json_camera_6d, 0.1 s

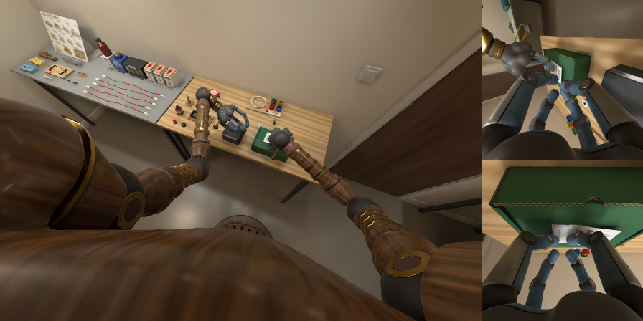R 244 -133 999, 23 -14 96, -44 -90 -3, 28, tips 0 -24 179, 25 -1 179, 0 24 178, -24 0 178. L 15 -191 954, 76 54 37, -65 70 31, 13, tips 0 8 177, 25 0 179, 0 -24 179, -10 -4 179. Base. Camera 944, 0 -44 -90
{"right": {"position": [0.244, -0.133, 0.999], "rotation": [-0.871, 0.414, 0.265, -0.436, -0.899, -0.028], "gripper": 0.028, "thumb": [0.000, -0.024, 0.179], "index": [0.025, -0.001, 0.179], "middle": [0.000, 0.024, 0.178], "ring": [-0.024, 0.000, 0.178]}, "left": {"position": [0.015, -0.191, 0.954], "rotation": [0.091, 0.474, -0.876, -0.647, 0.697, 0.310], "gripper": 0.013, "thumb": [0.000, 0.008, 0.177], "index": [0.025, 0.000, 0.179], "middle": [0.000, -0.024, 0.179], "ring": [-0.010, -0.004, 0.179]}, "base": [0.000, 0.000, 0.000]}

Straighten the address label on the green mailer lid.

{"right": {"position": [0.246, -0.131, 1.001], "rotation": [-0.871, 0.415, 0.264, -0.436, -0.900, -0.025], "gripper": 0.040, "thumb": [0.000, -0.036, 0.184], "index": [0.028, -0.003, 0.180], "middle": [0.000, 0.024, 0.179], "ring": [-0.024, 0.000, 0.179]}, "left": {"position": [0.015, -0.191, 0.954], "rotation": [0.092, 0.474, -0.876, -0.648, 0.696, 0.309], "gripper": 0.011, "thumb": [0.000, 0.012, 0.177], "index": [0.022, 0.000, 0.179], "middle": [0.000, -0.022, 0.179], "ring": [-0.012, -0.001, 0.177]}, "base": [0.000, 0.000, 0.000]}
